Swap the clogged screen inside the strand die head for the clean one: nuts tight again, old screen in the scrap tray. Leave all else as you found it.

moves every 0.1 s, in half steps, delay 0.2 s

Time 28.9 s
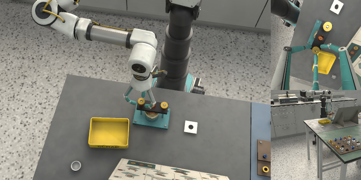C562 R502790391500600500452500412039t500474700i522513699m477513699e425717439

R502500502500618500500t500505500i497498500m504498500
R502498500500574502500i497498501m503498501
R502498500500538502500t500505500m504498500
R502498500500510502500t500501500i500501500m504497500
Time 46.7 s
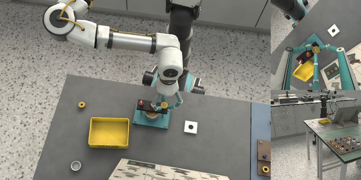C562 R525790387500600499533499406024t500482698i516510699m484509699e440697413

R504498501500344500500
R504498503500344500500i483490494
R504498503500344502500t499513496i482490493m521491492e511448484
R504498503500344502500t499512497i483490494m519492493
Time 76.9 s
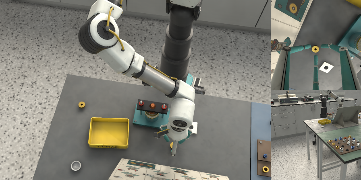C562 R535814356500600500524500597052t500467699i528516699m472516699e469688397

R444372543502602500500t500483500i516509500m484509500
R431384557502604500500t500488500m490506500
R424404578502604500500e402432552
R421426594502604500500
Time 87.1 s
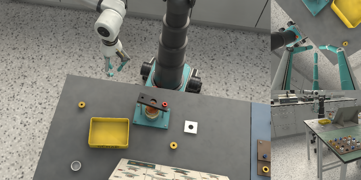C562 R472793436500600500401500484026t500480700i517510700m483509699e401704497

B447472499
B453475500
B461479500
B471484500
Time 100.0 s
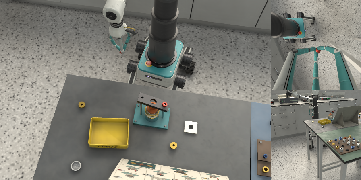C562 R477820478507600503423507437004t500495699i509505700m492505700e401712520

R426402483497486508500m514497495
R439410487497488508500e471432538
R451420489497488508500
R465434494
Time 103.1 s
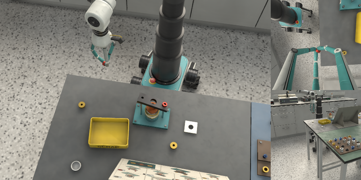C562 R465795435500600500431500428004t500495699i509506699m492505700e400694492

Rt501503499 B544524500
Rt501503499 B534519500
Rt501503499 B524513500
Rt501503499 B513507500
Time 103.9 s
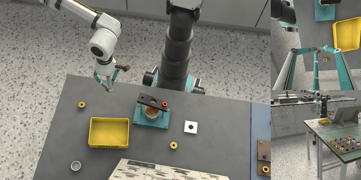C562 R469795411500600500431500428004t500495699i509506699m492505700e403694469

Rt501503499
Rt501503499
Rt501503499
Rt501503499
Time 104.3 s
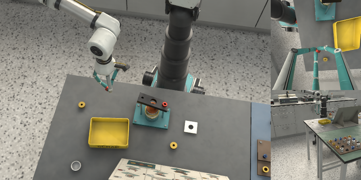C562 R469795411500600500431500428004t500495699i509506699m492505700e404694468

Rt501503499m515496494
Rt501503499
Rt501503499
Rt501503499m515497495
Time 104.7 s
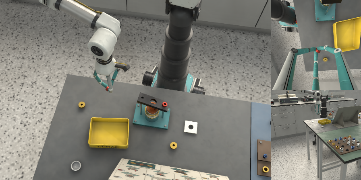C562 R469795411500600500431500428004t500495699i509506699m492504699e404694468

Rt501504499
R498498498t501504499
R482498485500494500500t501504499i484494494
R459496468500488500500t501504499
R430498445500478500500
R407498429500472500500
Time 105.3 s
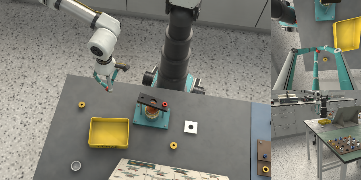C562 R468795410500600500432500427004t500495699i509506699m492504700e404693468

R392504418500468500500t501504498
R387512413500466502500t501504498e500484488
R389530414498466502500t501504498e504490474
R398552421498466502500t501503499
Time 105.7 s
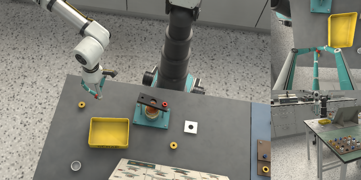C562 R453796399501600500443500418004t500495699i509506699m492504700e403690468

R418580437498466502500t501503499
R443600456500468502500t501503499
R468598476500478502500t501504499
R486582489t501504499
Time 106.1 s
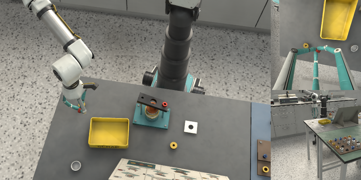C562 R437805387501600500459500409004t500495699i509506699m492504699e405692462

R496556497t501504499
R502536500
R504520501
Rt501504498
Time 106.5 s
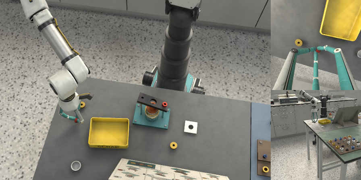C562 R434818385500600500466500406004t500495699i509506699m492504699e407698458

R502502500498500500500t501504498
Rt501504498
Rt501504499
Rt501504499m514497495
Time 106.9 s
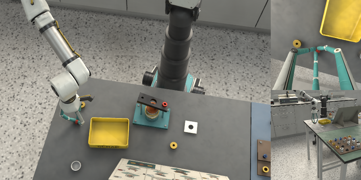C562 R434820384500600499466500406004t500495699i509506699m492504699e407699458

Rt501503499i489496496m510498497
Rt500501499i497499499m503499499
Rt500499500i501500500m499500500
Rt500499500i501501500m499501500
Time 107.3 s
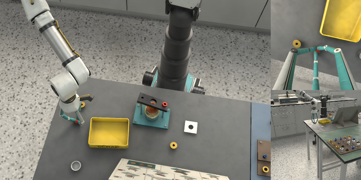C562 R434820384500600499466499406004t500494699i509506699m492504700e407699458

Rt500498500i502501500m499502500
Rt500498500i502501500m498502500
Rt500493500i505503500m495503500
Rt500487500i510506500m490505500
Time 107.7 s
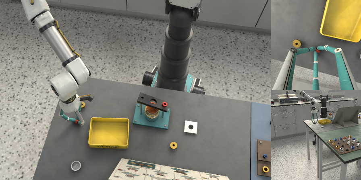C562 R434820384500600499466499406009t500492699i511507699m491506700e407699458

Rt500485500i511506500m489506500
Ri506503500
hold
hold
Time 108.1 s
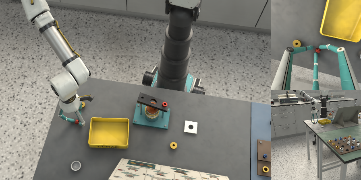C562 R434820384500600499466499406035t500477699i522513699m480511700e407699458

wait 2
R500492510
R499488518
R495484519
R492486513
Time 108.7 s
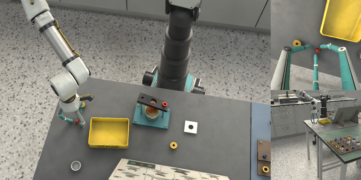C562 R434820385500600499466499406038t500475699i522513699m478512700e407698459

R491490507
R489494504
R489496504e498492502
R489496504
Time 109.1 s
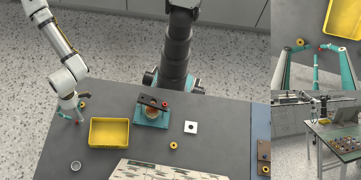C562 R432818387500600499466499406038t500475699i522513699m478512700e406697462

R489496504
R489496504
R493490503
R495484503
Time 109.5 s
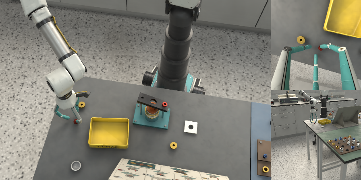C562 R430818387500600499466499406038t500475699i522513699m478512700e406696462

R500478502
R502476502
R502480502
hold
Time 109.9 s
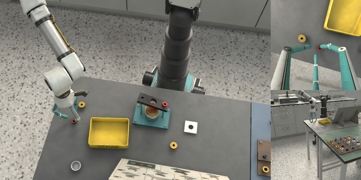C562 R430816388501600499466499406038t500475699i522513699m478512700e405695463

hold
hold
hold
R502488500
R504474501500496500500t500496501i503502500m497502500
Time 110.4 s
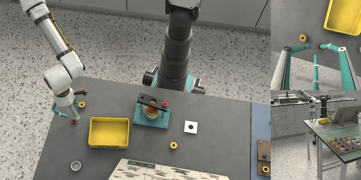C562 R429814388500600499466499406038t500475699i522513699m478512700e405694464

R512442502500482500500t500491501i507504500m493505500
R528412503500464500500t500486500i512507500m488507500
R554392505500446500500t500484500i514508500m486508500
R578386507500436502500t500483500i515509500m485509500e493452503
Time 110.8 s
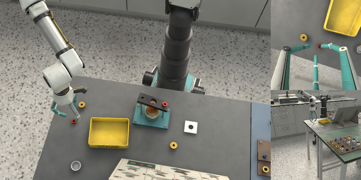C562 R431808388501600499474499404054t500466700i529517700m471517700e404692465

R604396508501430506500t500483500i516509500m485509500
R620406511501430508500t500487500i513507500m488507500
R632420511498428512500
R638430512498428512500t500497500i503502500
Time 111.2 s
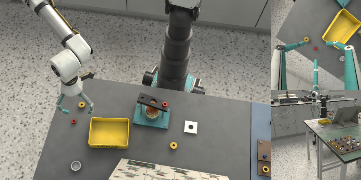C562 R444791388499600498509499400097t500445700i548527700m453528700e403685464

R646440513500428514500
R648446512500430514500e535486407
R652456512502430514500e548484389
R652462512502430514500e559482380
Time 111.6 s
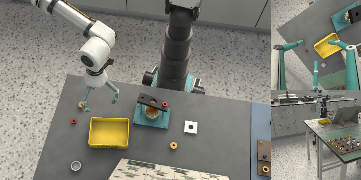C562 R466781390493600496547500412104t500442700i551529700m450529700e407683452

R654470513504428515500
R654478513504428515500
R654490513505430515500
R650502514505432517500
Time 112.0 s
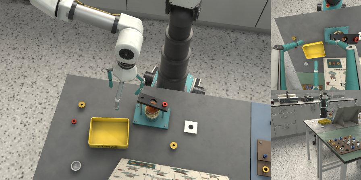C562 R489776391487599493577506436104t500442700i551529700m450529700e419681431

R624518511503442517500e610508393
R592528510504454515500
R556526508500472510500
R528518505501484504500
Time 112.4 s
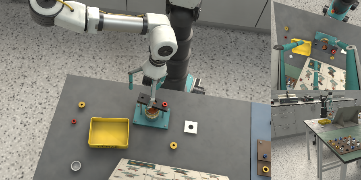C562 R509778392480598490592515465104t500442700i551529700m450529700e437682412

hold
R504502503500498500500
hold
hold
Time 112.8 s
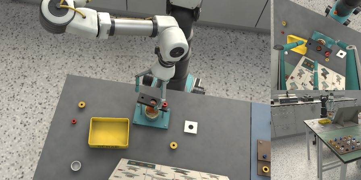C562 R512780393479597489594517471104t500442700i551529700m450529700e440684410

hold
R500506498
R498516498
R497526495
R496530497
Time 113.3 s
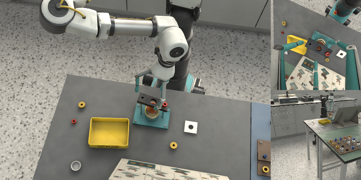C562 R512781392479597489594517471104t500442700i551529700m450529700e441684410

R497532495
R496532497
R496526497
R498518500
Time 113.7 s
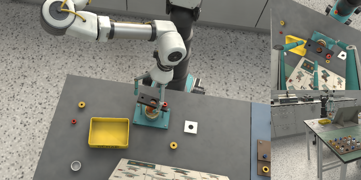C562 R511786392479597489594517471104t500442700i551529700m450529700e440687410

R500510500
hold
hold
Rt500502500i498499500m502499500
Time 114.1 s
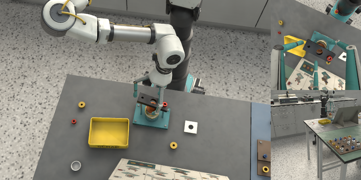C562 R511789391479597489594517471104t500442700i551529700m450529700e440689411

Rt500505500i496498500m503498500
Rm504498500
Rt500505500i496498500m504498500
Rt500505500i496498500m504498500
Rt500505500i496497500m504497500
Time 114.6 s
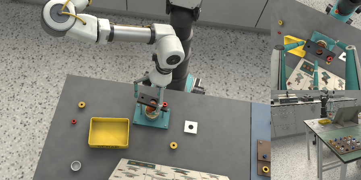C562 R511789391479597489594517471096t500446700i547527700m453527700e440689411

Rt500500499i496497500m504497500
Rt500499500i496497500m504497500
Ri496498500m504498500
Ri496498500m504498500
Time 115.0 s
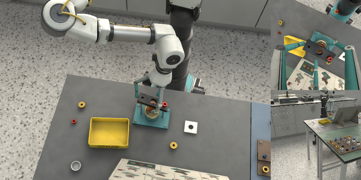C562 R510789391479597489594517471087t500448699i542524700m458524700e440689411

Ri496498500m505497500
Ri496498500
Ri495498500m505497500
Ri495497500m505497500
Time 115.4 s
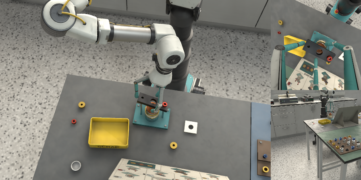C562 R511789391479597489594517471080t500448700i538522700m463521700e440689411

Ri496497500m505497500
Ri496497500m505497500
Ri495497500m505497500
Ri495497500m505497500
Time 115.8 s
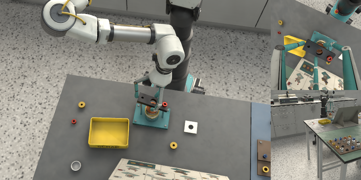C562 R511789391479597489594517471071t500448700i532519700m469518700e440689411

Ri495497500m505497500
Ri495497500m501499500
Ri498499500m503499499
Rt500505500i493497498m508496498
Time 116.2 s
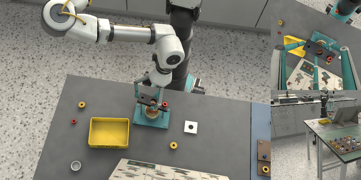C562 R511789391479597489594517471062t500449700i527515700m473515700e440689411

Rt500510499i488494496m514493496
Rt500512498i485492495m516491495
Rt500511499
Rm516493496
hold
Ri485495496
Rm516494496
R504498501502500500500t500512499i482493496m519493495
R502496500t500520497i473488491m528488490
R502496500502500498500t500522497i471487491m530487490
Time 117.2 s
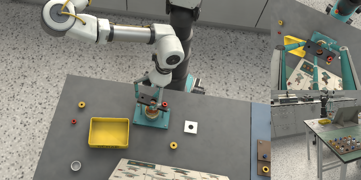C562 R510789391479597489594517471059t500451699i526513699m474513699e440689411

R502494500503500496500
R500492500505500493500i471487490m530487490
R500490498508500491500
R500488498508502487500
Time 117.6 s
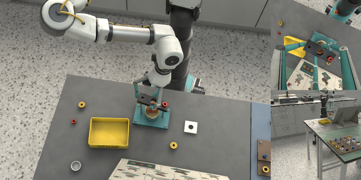C562 R510789392480598491594516471057t500453699i525513699m475513699e439689411

R500488498510502488500t500518497i470489490m531487489
R500490498510502488500
R503490496508500489500
R503490496508500489500t500516498i468490490m532488489
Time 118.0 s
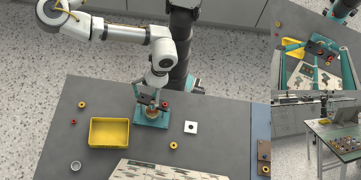C562 R509788392486599496595512471055t500455698i526512699m475513699e435688414

hold
hold
Ri467491489m533489489
hold
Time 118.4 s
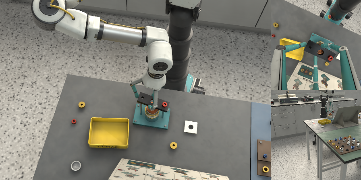C562 R509788392490600500595509471055t500456698i526512699m475513699e433688416

hold
R506494499t500515498i467492489m533490489
R506496499t500511499i476492493m524492493
Rt500504500i491498498m509497498
Rt500499500i501500500m499500500
R506496499t500499500i501501500m499501500
Rt500499500i501502500m499501500
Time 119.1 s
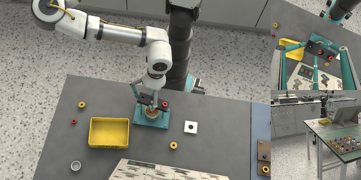C562 R509788392490600500595509471057t500454698i527512700m474513699e433688416

Rt500499500i501502500m499502500
Rt500496500i505505500m494505500
Rt500489500i516512499m485510500
Rt500483500i520513499m481512500
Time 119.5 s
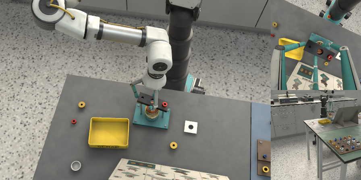C562 R510788391491600500595508471064t500451698i530515700m471515699e433688416

Rt500489501m485510500
Rt500497501i507504500
Rt500503501m497502500
Rt500504500
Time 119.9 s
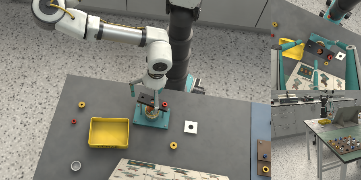C562 R510788391491600500595508471104t500436699i549528699m452528699e433688416

Rt500505500
Rt500505500
hold
hold
